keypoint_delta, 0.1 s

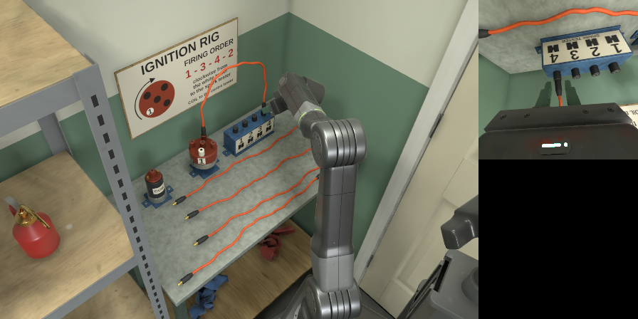R 113 971 1108, -46 72 51, -77 -5 -63, 26. Camera 1099, 1 74 67, 100 -1 0

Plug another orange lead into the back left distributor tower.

R512485473525514501486501485
